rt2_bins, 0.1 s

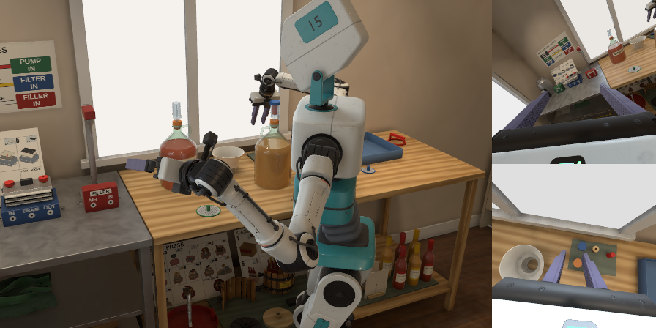R 399 -714 207, 26 -36 -90, -81 -59 0, 41. L 426 482 452, 73 -63 -27, -67 -61 -41, 128. Base. Camera -25 1582 950, 19 -91 -38, -98 -21 1

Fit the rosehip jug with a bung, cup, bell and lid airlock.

0 119 115 118 127 128 120 174 128 128 128 128 128 128 0 128 128 128
